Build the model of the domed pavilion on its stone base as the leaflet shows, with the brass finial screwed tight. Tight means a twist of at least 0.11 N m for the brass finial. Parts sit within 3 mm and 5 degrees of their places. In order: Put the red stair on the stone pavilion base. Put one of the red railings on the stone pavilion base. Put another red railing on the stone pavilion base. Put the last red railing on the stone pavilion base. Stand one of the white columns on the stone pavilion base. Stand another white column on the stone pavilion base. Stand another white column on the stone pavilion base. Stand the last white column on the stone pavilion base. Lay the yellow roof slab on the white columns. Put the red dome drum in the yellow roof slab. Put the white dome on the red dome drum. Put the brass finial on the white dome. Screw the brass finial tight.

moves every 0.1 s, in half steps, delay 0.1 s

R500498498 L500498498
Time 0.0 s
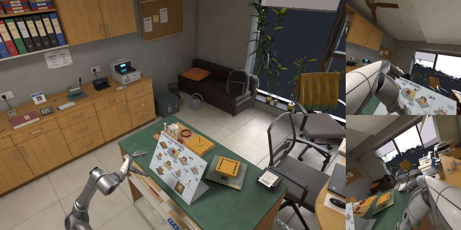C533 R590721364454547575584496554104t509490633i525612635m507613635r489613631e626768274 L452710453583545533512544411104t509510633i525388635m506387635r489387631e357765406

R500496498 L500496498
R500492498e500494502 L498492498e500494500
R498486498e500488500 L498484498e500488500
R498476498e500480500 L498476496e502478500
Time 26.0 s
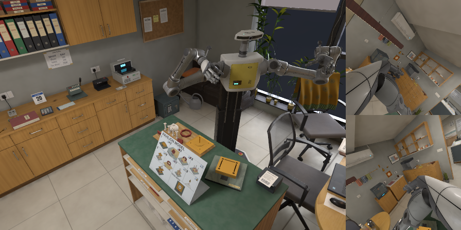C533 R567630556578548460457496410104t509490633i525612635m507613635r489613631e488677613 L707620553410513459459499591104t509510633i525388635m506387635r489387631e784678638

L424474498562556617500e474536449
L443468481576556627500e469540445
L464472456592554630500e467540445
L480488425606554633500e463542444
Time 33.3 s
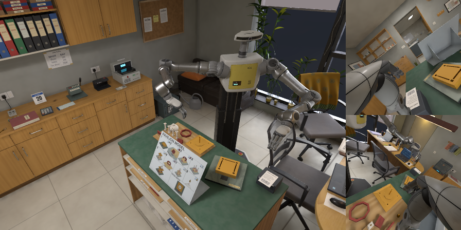C533 R500711579503599514589504454104t509490633i525612635m506613635r489613631e478652667 L651733505471591470562542566104t509510633i525388635m506387635r489387631e748702594

R511488516508500490500
hold
hold
hold
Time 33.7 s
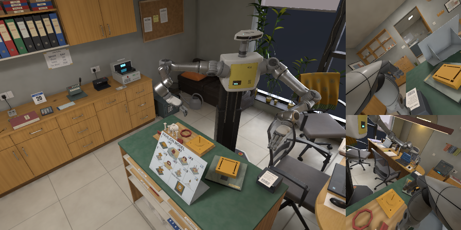C533 R501709582509598518589500454104t509490633i525612635m506613635r489613631e478652667 L651733505471591470562542566104t509510633i525388635m506387635r489387631e748701594

hold
R502496504
R504494506
hold
hold
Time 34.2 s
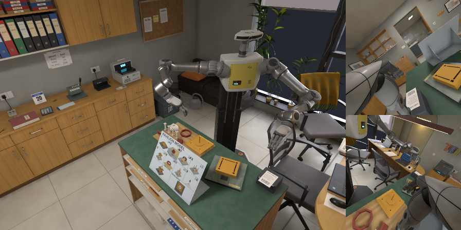C533 R501709582509598518589500454104t509490633i525612635m506613635r489613631e478652667 L651733505471591470562542566104t509510633i525388635m506387635r489387631e748701594

hold
hold
Ri498500500m499486500r500495501
Ri495500500m498458489r499471498
Ri493500500m499440463r499437474
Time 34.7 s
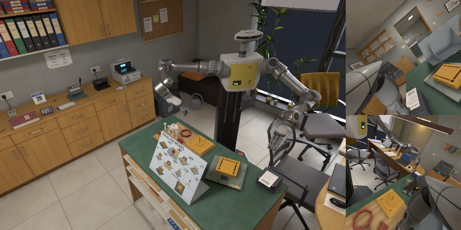C533 R502709582509598519589500454102t509490633i524612635m506604635r489610632e478652667 L651733505471591470562542566104t509510633i525388635m506387635r489387631e748701594

Ri494500499m501452448r501438447
Rm502477458r505466447
Rm501495480r502491469
Rm501499494
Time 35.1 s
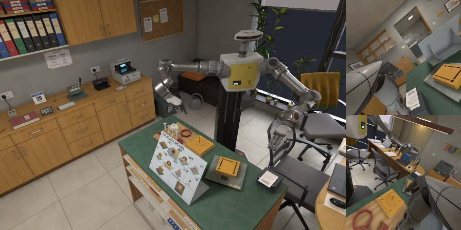C533 R501709582509598518589500454072t509490633i517608636m506547583r490544579e478652667 L651733505471591470562542566104t509510633i525388635m506387635r489387631e748701594

Rr500500495
R504502504t501505501i499500500
R504514504498500500500t501508501i499497500r500501497
R502534504t502510501i500493500
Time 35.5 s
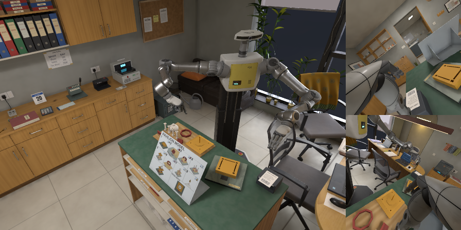C533 R502709582509598518589500454068t509493634i516607636m507547580r489544572e478652667 L651733505471591470562542566104t509510633i525388635m506387635r489387631e748701594

R502556504496500502500t502510500i500491500e500502496
R502574504t501510500i500491500e500504494
R502590506494502502500t502509500i500491500e500508492
R502602506494502502500t502509500i500491500e497520484
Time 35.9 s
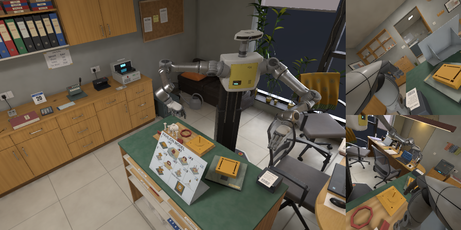C533 R502722582509598517589500454050t511506634i516596636m507547580r489544572e478653667 L651733505471591470562542566104t509510633i525388635m506387635r489387631e748701594

R502608506494500502500t501504500i500498500e497530482
R504608504494500502500t500503500i500498500m500500499r500500499e497538480
R502610506494500504500t500498500i500501500m499500500r500499500e499556488
R502606504494500504500t500502500i500498500e502570492
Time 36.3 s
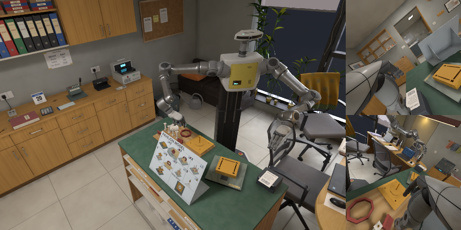C533 R502745582508599514589500454041t512512634i516591636m507547580r489544571e478659664 L651733505471591470562542566104t509510633i525388635m506387635r489387631e748701594

R504600504494502502500i500498500m500500501e504574496
R504590504e508574494
R504574504496500502500t500502500i500497500r500501500e508562492
R504556502t500498500i500501500
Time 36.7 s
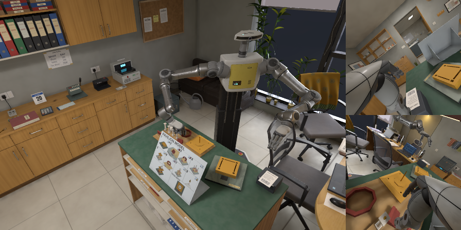C533 R502765583507599512588500453039t512513634i516589636m507547580r489543572e478673662 L651733505471591470562542566104t509510633i525388635m506387635r489387631e748701594

R502540504t500504499i500495499m500500499r500501499
R502522502t500499500i500499500m500501500r500500499
Ri500499500r500499500
Rt500500501i500501500r500500501
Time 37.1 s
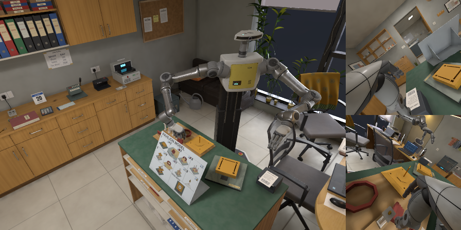C533 R502773583506599511589500454036t513514634i516586636m507547580r489544571e480681662 L651733505471591470562542566104t509510633i525388635m506387635r489387631e748701594

Rt500502500
Rm500499500
hold
hold
R500498502
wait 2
R500508502
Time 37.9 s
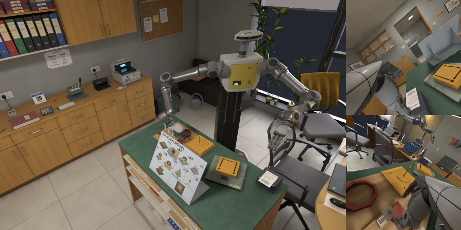C533 R502773582506599511589500454035t513515634i516587636m507547580r489544572e480681662 L651733505471591470562542566104t509510633i525388635m506387635r489387631e748701594

R498518500
R498530500
R500534502
R502530502
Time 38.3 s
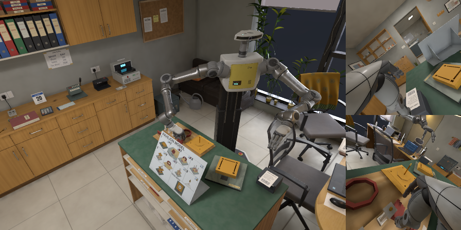C533 R501777582506599511589500454035t513515634i516587636m507547580r489544572e480684661 L651733505471591470562542566104t509510633i525388635m506387635r489387631e748701594

R502520502
R502510504
hold
hold
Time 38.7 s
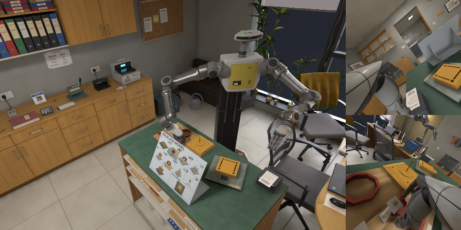C533 R501782582506599511589500454035t513515634i516587636m507547580r489544572e482689660 L651733505471591470562542566104t509510633i525388635m506387635r489387631e748701594

hold
Rt500499500i500498500
Rt500502500i500495500
Ri500495500
R502498502t501503500i500495500
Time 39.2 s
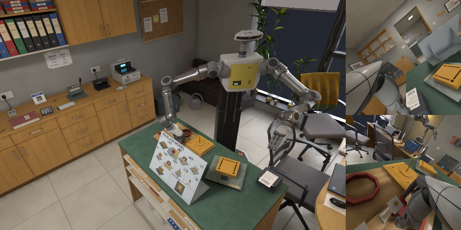C533 R501782582506599511589500454033t513516634i516583636m507547580r489544572e482689661 L651733505471591470562542566104t509510633i525388635m506387635r489387631e748701594

Rt501503500i500495500
Rt501503500i500495500
Rt501503500i500495500
Rt500501500i500498500
Rt500506499i500493499m500500499r500500498
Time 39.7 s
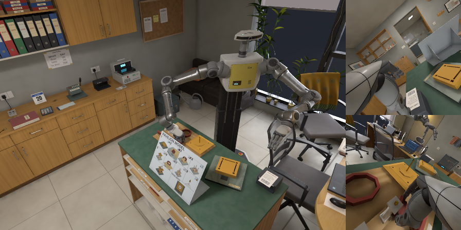C533 R501782582506599511589500454028t513518634i516578636m507547580r489544572e482689661 L651733505471591470562542566104t509510633i525388635m506387635r489387631e748701594

Rt500512498i501488497m500500496r500500497
Rt501515498i502485497r500500497
Rt501514498i502486497m500500496r500500497
Rt501516498i502485497m500500497r500500497
Rt501516497m500500497r500500497
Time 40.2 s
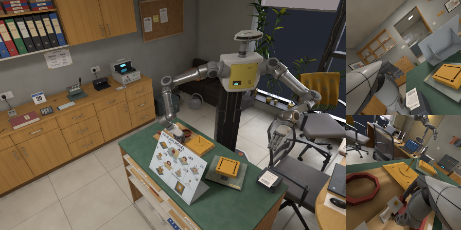C533 R501782582506599511589500454026t513520634i517577635m507547576r489544568e482689661 L651733505471591470562542566104t509510633i525388635m506387635r489387631e748701594

Rt501516497m500500497r500500497
R502496502t501515497m500500497r500501497
R502484502t501515497m500500497r500501497
R502472500t501515497m500500497r500501497
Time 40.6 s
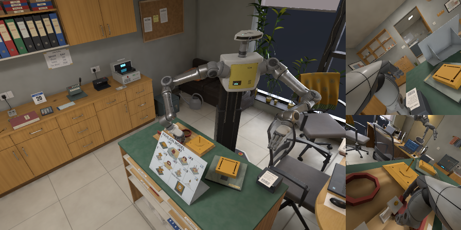C533 R501782582506599511589500454026t514520634i517577636m507547572r489544564e482689660 L651733505471591470562542566104t509510633i525388635m506387635r489387631e748701594

R506456498t501515497m500501497r500501497
R512448491t501515497
R519444479498500500500t501515497r500501499
R529450469494500502500t501515498m500501499e495474480
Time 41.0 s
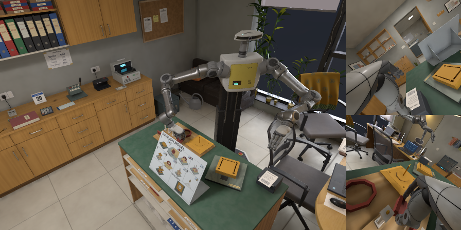C533 R503773581505599511589500454026t514520634i517577636m507548568r489546561e480683661 L651733505471591470562542566104t509510633i525388635m506387635r489387631e748701594

R540458454490500504500t501515498e497482474
R551464444486500507500t501515498
R561474435482500509500t501515497
R567476427478500511500t501515497
